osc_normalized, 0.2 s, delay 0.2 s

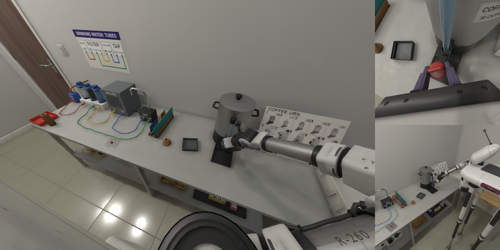R 749 -22 160, 50 30 -81, 53 -85 1, 36. Base. Camera 248 29 714, 69 26 -68, 35 -94 0

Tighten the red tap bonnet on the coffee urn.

[-0.006, -0.001, -0.006, -0.002, -0.001, -0.251, 0.55, 0.000, 0.000, 0.000]
